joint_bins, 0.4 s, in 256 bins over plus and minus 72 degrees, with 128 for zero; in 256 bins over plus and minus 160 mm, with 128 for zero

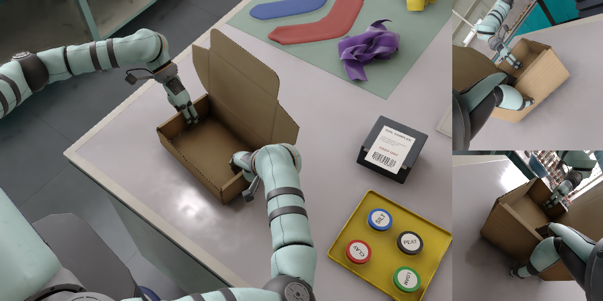R joints 64 44 -60 84 112 -64 -23, 520 -80 15, 0 2 -100, 15 99 2, 52, tips 13 3 105, 17 66 105, 4 69 104. L joints 59 47 -48 75 129 -82 -41, 536 152 38, 0 -9 -100, 2 100 -9, 4, tips 12 -42 103, 18 -57 104, 4 -59 103. Torso joints 250. Base. Camera 140 -480 924, 37 44 -82, 71 -70 -6

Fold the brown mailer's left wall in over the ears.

128 128 128 128 128 128 128 170 128 128 128 128 128 128 128 128 128 134 127 120 127 121 126 134 0 128 128 128 128 128 128 128 128 128 128 128 128 128
